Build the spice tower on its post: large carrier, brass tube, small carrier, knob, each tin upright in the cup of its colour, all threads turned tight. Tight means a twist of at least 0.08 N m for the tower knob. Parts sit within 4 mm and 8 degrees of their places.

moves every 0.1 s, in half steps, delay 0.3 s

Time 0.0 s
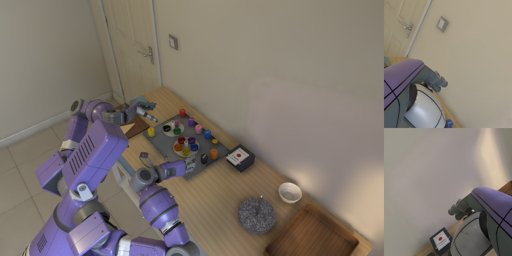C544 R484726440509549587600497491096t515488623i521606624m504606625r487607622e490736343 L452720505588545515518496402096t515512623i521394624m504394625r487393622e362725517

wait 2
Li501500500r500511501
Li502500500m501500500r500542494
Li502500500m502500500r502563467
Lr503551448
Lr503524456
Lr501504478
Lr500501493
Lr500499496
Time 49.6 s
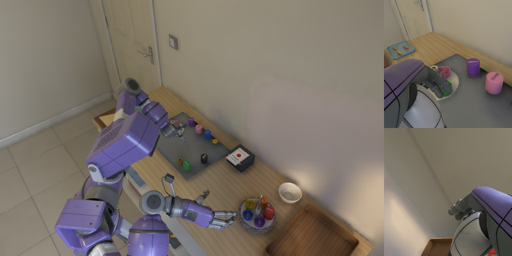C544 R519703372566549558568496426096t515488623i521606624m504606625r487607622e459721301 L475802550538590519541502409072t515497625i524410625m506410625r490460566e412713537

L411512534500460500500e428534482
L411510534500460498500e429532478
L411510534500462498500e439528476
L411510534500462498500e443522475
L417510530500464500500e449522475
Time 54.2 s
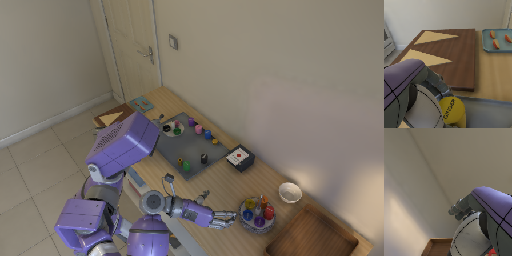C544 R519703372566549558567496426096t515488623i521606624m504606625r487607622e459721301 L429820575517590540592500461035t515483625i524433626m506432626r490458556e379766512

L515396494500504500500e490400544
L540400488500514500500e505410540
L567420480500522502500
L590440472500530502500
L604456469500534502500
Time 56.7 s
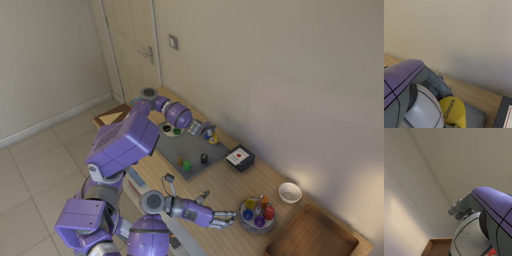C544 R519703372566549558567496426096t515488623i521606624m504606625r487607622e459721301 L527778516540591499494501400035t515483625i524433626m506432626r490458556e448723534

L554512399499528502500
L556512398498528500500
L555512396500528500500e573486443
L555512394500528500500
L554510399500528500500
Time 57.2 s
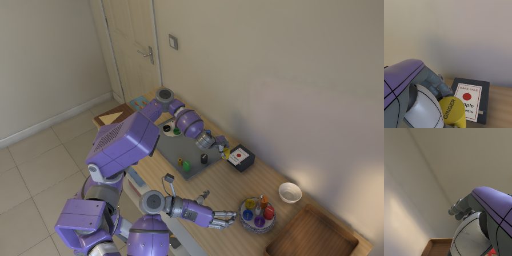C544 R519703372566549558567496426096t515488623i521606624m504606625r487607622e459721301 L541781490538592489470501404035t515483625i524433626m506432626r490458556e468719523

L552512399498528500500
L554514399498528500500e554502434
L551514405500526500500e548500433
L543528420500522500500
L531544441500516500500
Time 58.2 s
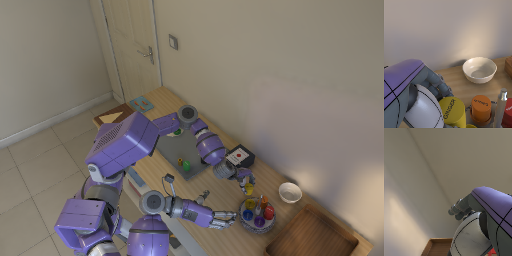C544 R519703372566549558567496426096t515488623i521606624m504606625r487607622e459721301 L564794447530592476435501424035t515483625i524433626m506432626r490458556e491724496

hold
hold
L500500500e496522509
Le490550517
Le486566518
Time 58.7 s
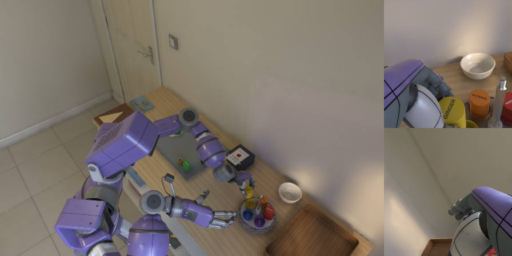C544 R519703372566549558567496426096t515488623i521606624m504606625r487607622e459721301 L564796447530592476435501424035t515483625i524433626m506432626r490458556e491725496

Le485566514
L500500500e483568508
Le482568504
Le481566498
Le482568494
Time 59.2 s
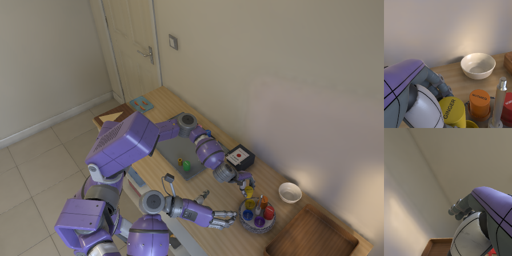C544 R519703372566549558567496426096t515488623i521606624m504606625r487607622e459721301 L564797447530592476435501424035t515483625i524433626m506432626r490458556e489736498

Le481566488
Le480568484
Le478566478
Le479566472
Le478564466
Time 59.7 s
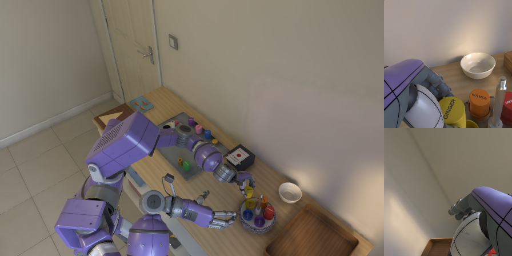C544 R519703372566549558567496426096t515488623i521606624m504606625r487607622e459721301 L564796447530592476435501424035t515483625i524433626m506432626r490458556e485753498

Le476562460
Le477560454
Le478556450
Le476554442
Le477548438
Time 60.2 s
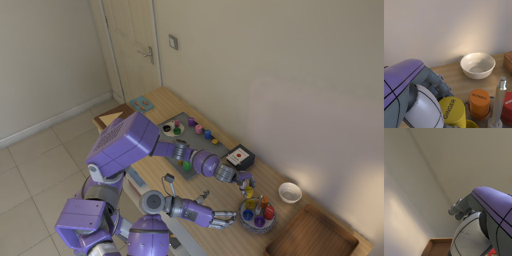C544 R519703372566549558567496426096t515488623i521606624m504606625r487607622e459721301 L564796447530592475435501424035t515483625i524433626m506432626r490458556e478772488

Le477544431
Le484530448
hold
hold
L500500500
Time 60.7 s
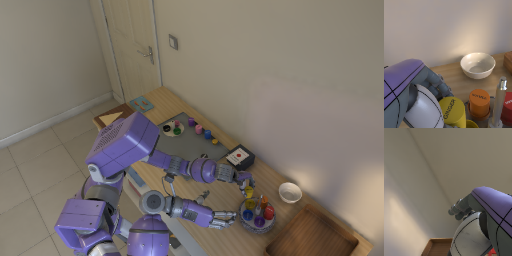C544 R519703372566549558567496426096t515488623i521606624m504606625r487607622e459721301 L564797447529592475435500424035t515483625i524433626m506432626r490458556e473784473

hold
L500496500
L500478500498502500500
L500464502498506499500
L503476503497514497500
L503506505497520497500t500485498i499507498r500499500
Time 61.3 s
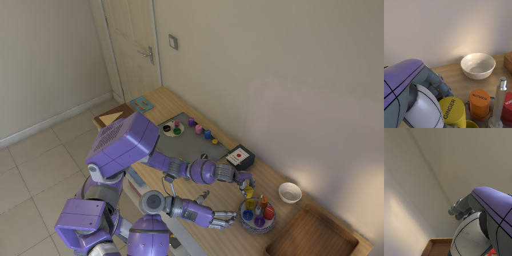C544 R519703372566549558567496426096t515488623i521606624m504606625r487607622e459721301 L564796447530592476435501424035t515483625i524433626m506432626r490458556e472784472

L503524505495520497500
L503528505495518497500
L503520503498512499500
hold
hold
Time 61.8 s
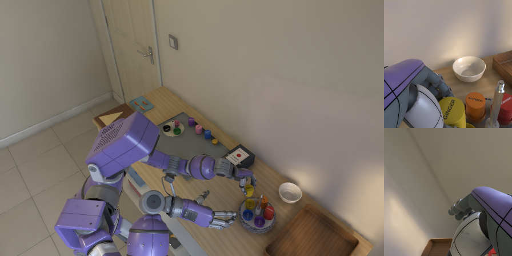C544 R519703372566549558567496426096t515488623i521606624m504606625r487607622e459721301 L565796448528591468425500434035t514483625i524433625m506432626r490457556e470785477

hold
L508516490
L516532480
L517546477500500502500
L515548484
L506546492
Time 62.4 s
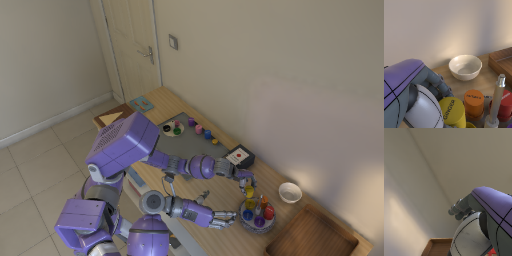C544 R519703372566549558567496426096t515488623i521606624m504606625r487607622e459721301 L565797447528590467423500436035t514483625i524433625m506432626r490457556e470785477

L501542498
L500536500
L500528500t502485497
L500514500
hold
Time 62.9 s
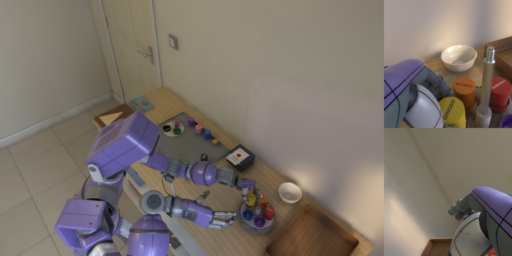C544 R519703372566549558567496426096t515488623i521606624m504606625r487607622e459721301 L568809444527591467423500436035t514483625i524433625m506432626r490457556e469787473

hold
L507498504500508500500
L516496508500516500500
L528496512500526500500
L536498514500534500500
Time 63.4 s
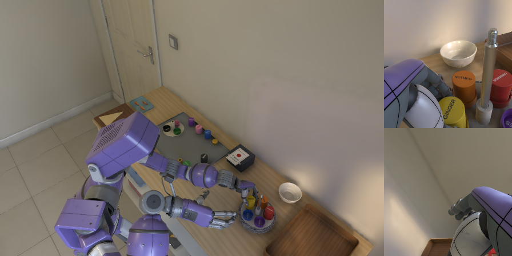C544 R519703372566549558567496426096t515488623i521606624m504606625r487607622e459721301 L568813444527591467423500436035t515483624i524433625m506432625r490457556e468787473

L542498511500538500500
L544498504500540500500
L544498496498540499500
L541498490498538499500
L539498484500538498500
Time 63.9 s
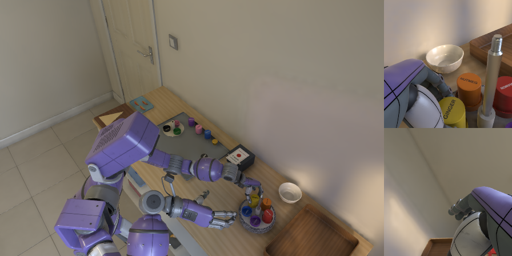C544 R519703372566549558567496426096t515488623i521606624m504606625r487607622e459721301 L576812446516591462409499459036t515483624i524433625m506433625r490457556e475780478

L539498480500538500500
L530502480500532500500
L519504483500522498500
L508504490501512498500
hold
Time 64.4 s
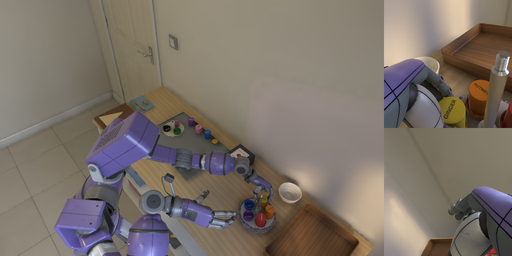C544 R519703372566549558567496426096t515488623i521606624m504606625r487607622e459721301 L585812443502590457400499492036t515483624i524433625m506433625r490457556e487767473

hold
hold
L498502499t501492499i500503499m500503499
Lt500501500i500500501m500501500
Li500499500m500499500
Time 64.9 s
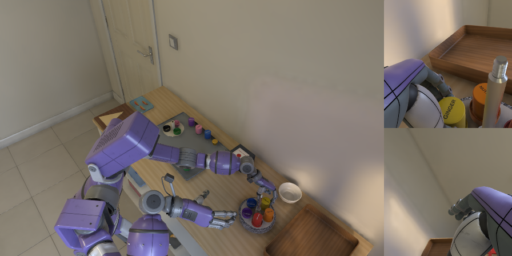C544 R519703372566549558567496426096t515488623i521606624m504606625r487607622e459721301 L587812441500591458400500500035t515483624i524433625m506433625r490457556e489764471

L498502500t500502500i500499500m500499500
Lt500502500i500498500m500498500
Lt500503500i500497500m500497500
L500498500t500501500i500496500m500495500r500501502
L499474506t500505500i500490500m500489500r500502505
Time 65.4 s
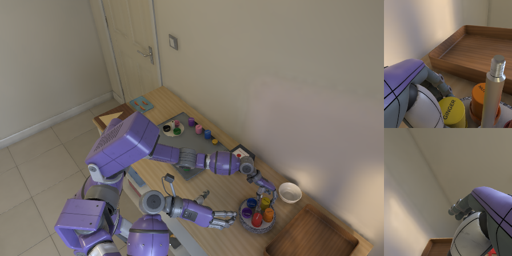C544 R519703372566549558567496426096t515488623i521606624m504606625r487607622e459721301 L586813441500591458400500500039t514486624i524431625m506431626r490457556e489765472

L499446515t501509500i500485500m500486500r500502506
L495420530500498500500t501512500i500484500m500485500r500502506
L487410540498494500500t500507500r500501505
L472424562498484500500t500502500e474508570
L454454581500476500500t500499500i500498500r500500502
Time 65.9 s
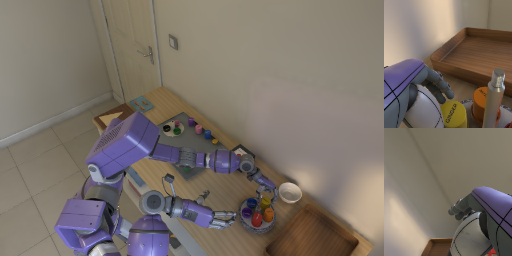C544 R519703372566549558567496426096t515488623i521606624m504606625r487607622e459721301 L586808442500591458400500500056t514491624i524421626m506419626r490459560e488765474

L440482594500470500500
L435496596498468499500
L433506596498466499500
L433508598498464500500
L435508596498466500500
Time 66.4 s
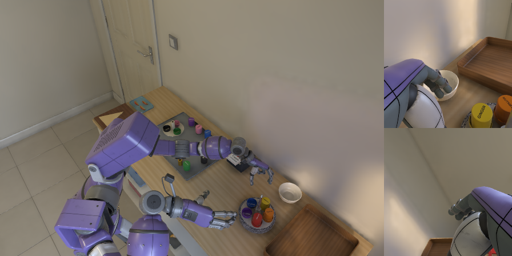C544 R519703372566549558568496426096t515488623i521606624m504606625r487607622e459721301 L578792459507591458401500484072t515497624i524410626m506410626r490460566e479769491

L435508596500466500500
L436508593500466500500
L435508596500466500500
L435508596498466500500
L435506596498466500500
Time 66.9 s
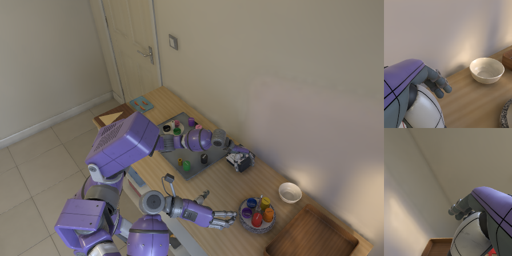C544 R519703372566549558568496426096t515488623i521606624m504606625r487607622e459721301 L561794484521590461411501455072t515497624i524410626m506410626r490460566e459775507

L435506596500466500500
L435508596500464500500
L434508594500464500500
L434508594500466500500
L436508593500466498500
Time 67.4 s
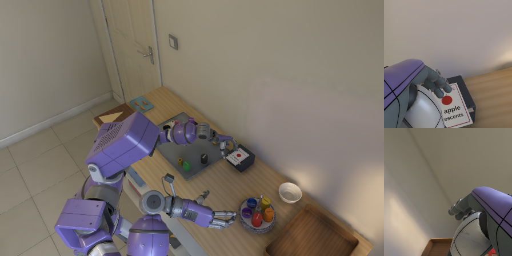C544 R519703372566549558568496426096t515488623i521606624m504606625r487607622e459721301 L543795511533589470431501428072t515497624i524410626m506410626r490460566e436776518

L436508593500466498500
L436508593500464500500
L436508593500464500500
L436508593500464500500
L435508596500466500500
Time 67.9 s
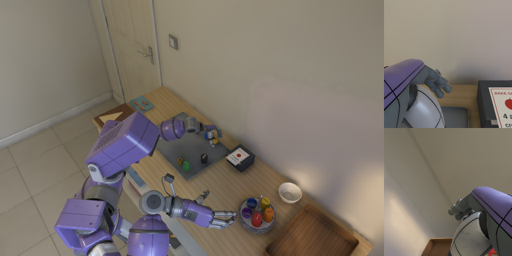C544 R519703372566549558568496426096t515488623i521606624m504606625r487607622e459721301 L527797536542588480456501410072t515497624i524410626m506410626r490460566e422778518

L436506593500466500500e475500498
L436508593500464500500e479498499
L436506595500464500500e484498500
L438506593500466498500e492498500
L438508593500466500500e494498501
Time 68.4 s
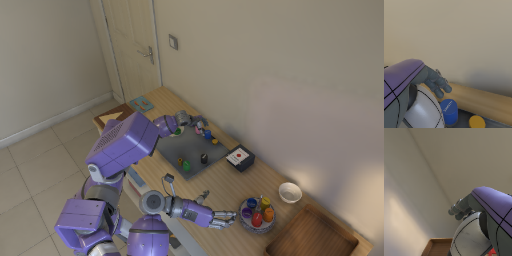C544 R519703372566549558568496426096t515488623i521606624m504606625r487607622e459721301 L512798558547588492482501402072t515497624i524410626m506410626r490460566e415779517

L437508591500464500500e499494504
L439514589500466500500
L446520583500470500500
L461534559500478500500
L476544537502486500500
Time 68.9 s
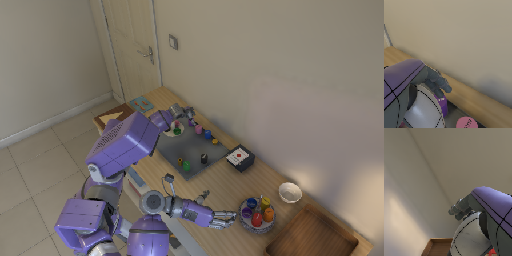C544 R519703372566549558567496426096t515488623i521606624m504606625r487607622e459721301 L494800585547588508517500401072t515497624i524410626m506410626r490460566e413778518

L489534515502492500500
L497516505
hold
hold
L507514502t500498500i500501500m500502500
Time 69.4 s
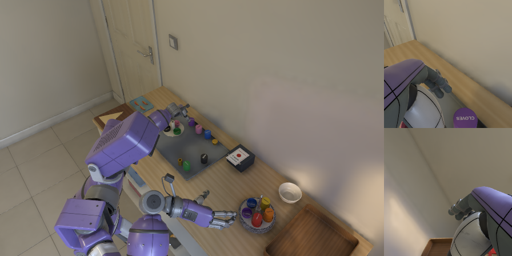C544 R519703372566549558567496426096t515488623i521606624m504606625r487607622e459721301 L486808597546587515531500405072t515497624i524410626m506410626r490460566e415779517

L513528503t500495500i500503500m500505500
L518538506
L520540506t500495500i500503500m500505500
L518536506t500496500i500504500m500505500
L515530505t500496500m500505500
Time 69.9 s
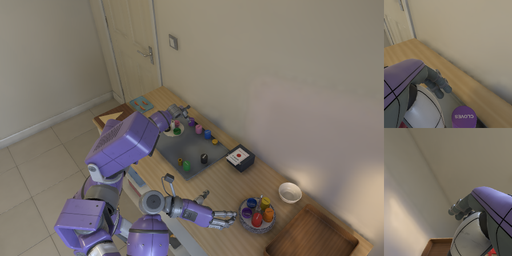C544 R519703372566549558567496426096t515488623i521606624m504606625r487607622e459721301 L487811597546587515531500405069t515495624i524411626m506412626r490460566e416779517

L511522504t500496500i500504500m500505500
L507514502t500496500i500504500m500505500
L504508501t500496500i500504500m500506500
Lt500496500i500505500m500506500
Lt500496500i500505500m500506500
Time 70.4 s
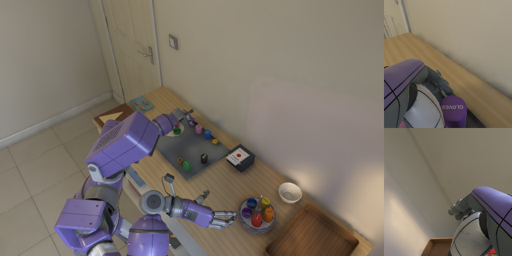C544 R519703372566549558567496426096t515488623i521606624m504606625r487607622e459721301 L492820598546587515531500405054t515488624i524417626m506420626r490460566e421780516

Lt500496500i500506500m500506500
Lt500496500i500506500m500506500
Lt499500500i500506500m500501500
Lt500501500i500506500
Li500506500
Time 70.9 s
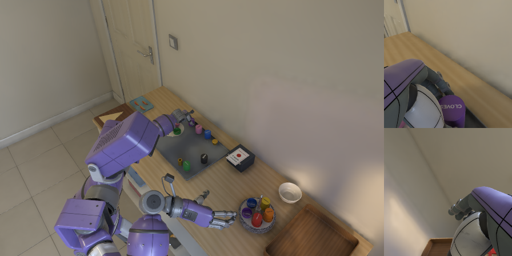C544 R519703372566549558567496426096t515488623i521606624m504606625r487607622e459721301 L492821598546587515531500405042t515483624i524424626m506428626r490460566e422780516

Li500507500
Lt500494499i499502499m500503499
L500496500t500489498i499503498m500505498r500499498
L500472500t501487498m500505498r500500497e490490511
L501442498i499505499m500505499r500500497
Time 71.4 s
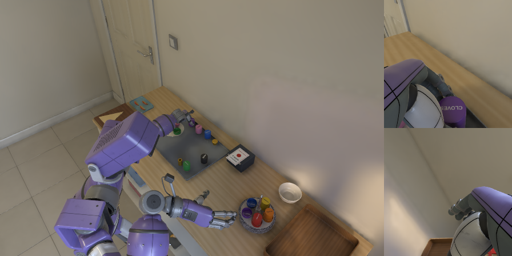C544 R519703372566549558567496426096t515488623i521606624m504606625r487607622e459721301 L492821598546587515531500405039t515485625i524432626m506429626r490460566e422780516

L505412488500502500500r500500497
L511400471498506500500r500500497
L523418443499510502500t501488499i500506499m500506498r500500497
L534446418500512502500t501487498i500507498r500499497
L540474400500514502500t501486498m500507497r500499497e491514488
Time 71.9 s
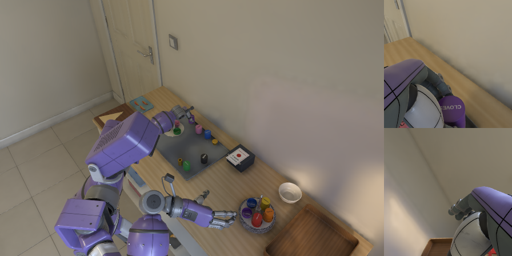C544 R519703372566549558567496426096t515488623i521606624m504606625r487607622e459721301 L493808597546587515530500405036t515482624i524431625m506431626r490459562e419777519

L542490393500516500500m500507498e494516485
L544500391498516500500r500499498e500518484
L544500393498518500500e506516482
L544500391499518502500e511516485
L544498393500516502500e517514486
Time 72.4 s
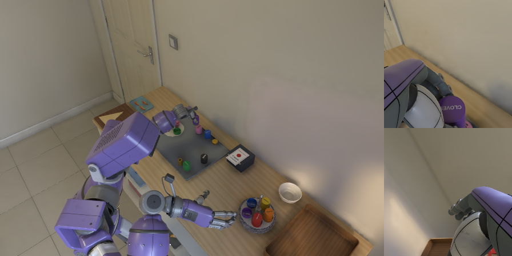C544 R519703372566549558567496426096t515488623i521606624m504606625r487607622e459721301 L502798574547588510519500402036t515482624i524432625m506431625r490459557e418781516

L546500390500516502500e523514486
L545498395498516500500e528510487
L542500393498516500500e532512486
L544500391499518502500e538512485
L544500393500518502500t500488498i499505499m500506498r500499499e543512482
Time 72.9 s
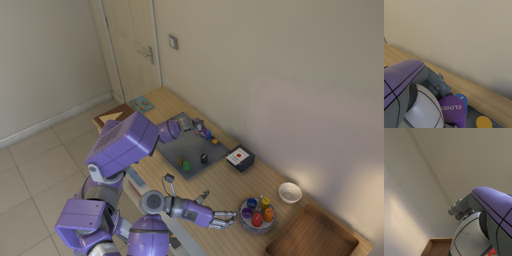C544 R519703372566549558567496426096t515488623i521606624m504606625r487607622e459721301 L513797546546589503505501400036t515482624i524432625m506431625r490458556e423784512

L544498393500516500500t500490498i499504499m500505498e548510478
L544498393498516500500
L543498395498516500500i499505499
L544500393499518502500t501488498m500506498
L544500393500518502500t501486498i499506499
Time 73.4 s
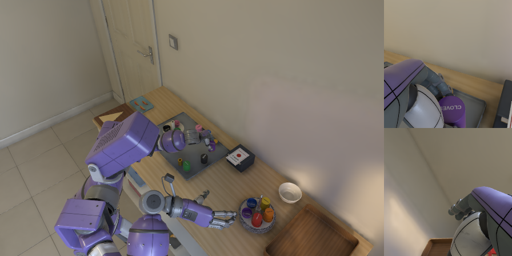C544 R519703372566549558567496426096t515488623i521606624m504606625r487607622e459721301 L524797518546589497491501400036t515483624i524431625m506431625r490457556e434787507

L544498393500516502500e558506457
L542498393498516500500e557504455
L544498391498516500500m499507498e558504449
L544500393500516500500i499507499e556504443
L545496395500516500500e554498442
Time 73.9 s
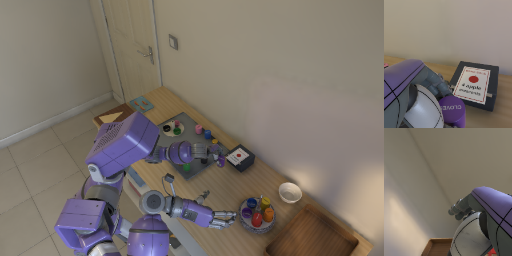C544 R519703372566549558567496426096t515488623i521606624m504606625r487607622e459721301 L534797493543590491478501402036t515482624i524431625m506431625r490457555e446789499

L544498393499518502500e551496438
L544498391499518502500e549492437
L542500393500516500500t501487498i499506498m500506498e546490435
L541498396500516500500t501489499i499505499e542488436
L537498407500514500500t501487498e537486442
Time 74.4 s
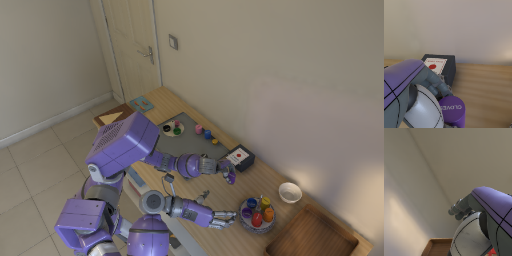C544 R519703372566549558567496426096t515488623i521606624m504606625r487607622e459721301 L547797463540590484463500407036t515482624i524432626m506431625r490457555e463789481

L534498418500512500500t501486498i500506499e533484449
L530498429498510500500t500488498
L517498459498506500500t500487498
L505498485t500486498
Lt500490499i499504499m500505499
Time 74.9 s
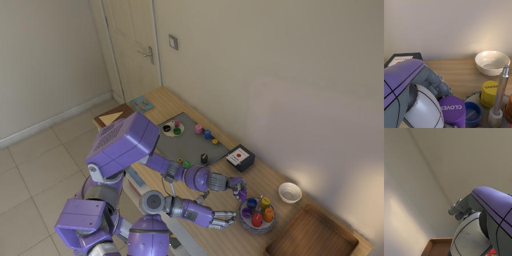C544 R519703372566549558567496426096t515488623i521606624m504606625r487607622e459721301 L557797438537591480452500412036t515482624i524431626m506431625r490457555e473785466

hold
L502504500
L511518495499502496500
L520534491497502495500
L520546491497500495500
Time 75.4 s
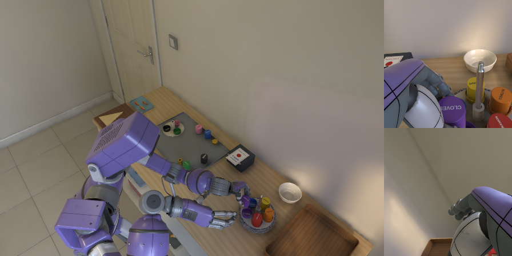C544 R519703372566549558567496426096t515488623i521606624m504606625r487607622e459721301 L558796434537591479450500413036t515482624i524431626m506431626r490457555e473785465

L517548492497500495500e496502507
L507548494e498498519
L502540501t501489498i499505499m500506498e498500517
L500536502t501490499m500505498
L500528500
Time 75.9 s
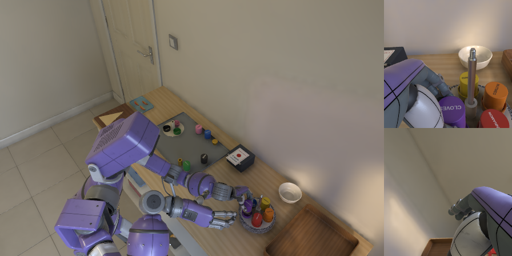C544 R519703372566549558567496426096t515488623i521606624m504606625r487607622e459721301 L562806432540589477450500414036t515482625i524431626m506431626r490457555e472786466

L500516500
Lt500489498i500504499
hold
Lt500487498i499505499
Lt500490499i499504499
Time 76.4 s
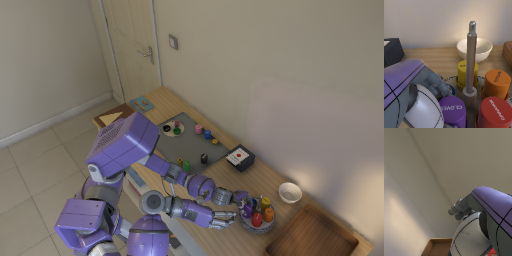C544 R519703372566549558567496426096t515488623i521606624m504606625r487607622e459721301 L562813432540588476449500414036t515483625i524432626m506432625r490457555e471787466

L498502499t500497500i500501500m500501500
Lt500501500i500499500m500499500
L499502496t500501500i500499500m500499500
Lt500502500i500498500m500498500
L500500498t500503500i500498500m500498500
Lt500505500i500493500m500493500r500501502
L499496502t500501500i500495500m500495500r500501505
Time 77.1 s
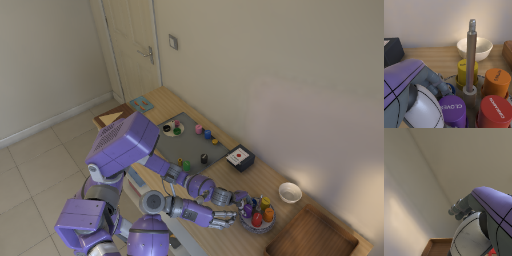C544 R519703372566549558567496426096t515488623i521606624m504606625r487607622e459721301 L562813432540588476449500414040t515484625i524430626m506430625r490457555e471787466

L488476509t500504500i500491500m500491500r500501505
L475456523500498500500t500509500i500488500m500489500r500501505
L456458550500494502500t500511500i500487500m500487500r500501505
L444476577500490502500t500507500r500501505e467512561
L440492593500488502500t500502500r500501503
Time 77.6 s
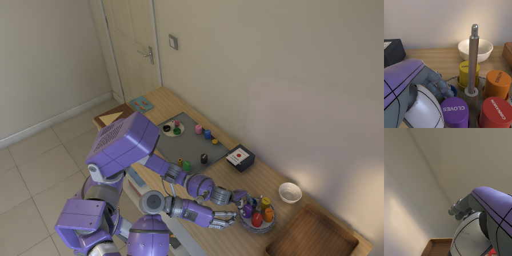C544 R519703372566549558568496426096t515488623i521606624m504606625r487607622e459721301 L559808434540588476450500413057t515490625i524418626m506419625r490458561e470787468

L437498599500488502500r500501502
L437500599501488504500
L439500597500486502500e443504571
L439500599502486501500
L440500601500486502500
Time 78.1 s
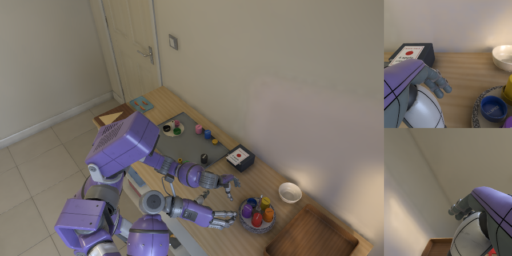C544 R519703372566549558568496426096t515488623i521606624m504606625r487607622e459721301 L544805456541589480458499409072t515497625i524410626m506410625r490460566e458791485

L444500602501486504500
L449500603501486504500e439482564
L453498606501486504500e439474564
L458496607500486502500e440472558
L461496610502486501500e440472551
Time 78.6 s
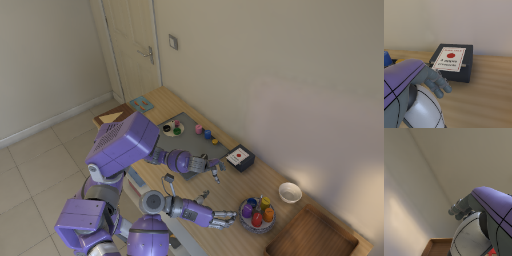C544 R519703372566549558568496426096t515488623i521606624m504606625r487607622e459721301 L531805480542590485469499405072t515497625i524410626m506410625r490460566e445790499

L463498612502486501500e443470546
L469494612500486502500e450470541
L475494611500486502500e458470533
L480494614501486504500e467474526
L485494617503486503500e475474523
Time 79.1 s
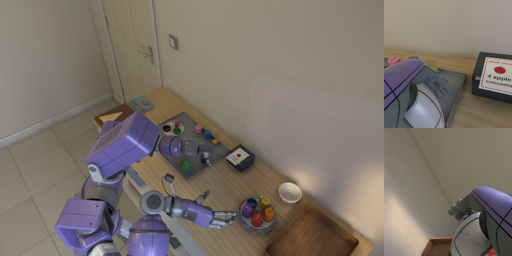C544 R519703372566549558568496426096t515488623i521606624m504606625r487607622e459721301 L520804511542590491481499402072t515497625i524410626m506410625r490460566e426781515

L488494614502486501500e484478518
L490492613502486501500e490478517
L491492615500484502500e498478517
L490494613500486502500e504478518
L491500609500486502500e508482515
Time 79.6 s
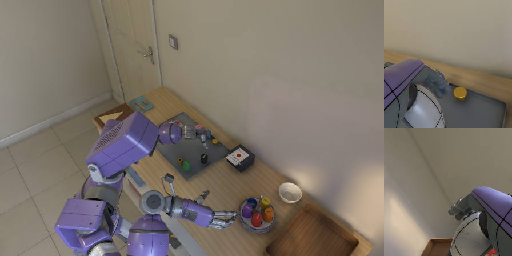C544 R519703372566549558567496426096t515488623i521606624m504606625r487607622e459721301 L516803537541591496492499400072t515497625i524410626m506410625r490460566e421776520

L493510598502488501500e511486512
L495526575502490501500e509494504
L497540546e505502497
L498532519e501506496
L499514504502498500500
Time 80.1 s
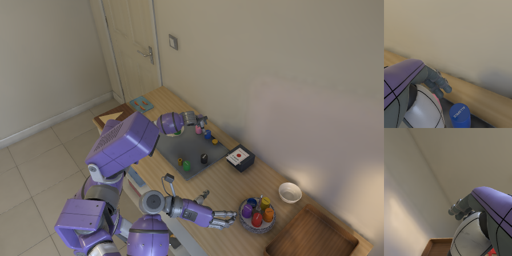C544 R519703372566549558567496426096t515488623i521606624m504606625r487607622e459721301 L514804566539592501504499400072t515497625i524410626m506410625r490460566e422771524

hold
hold
L506516499t500499500i500501500m501503500
L510530500t500496500i500503500m501505500
L515540501
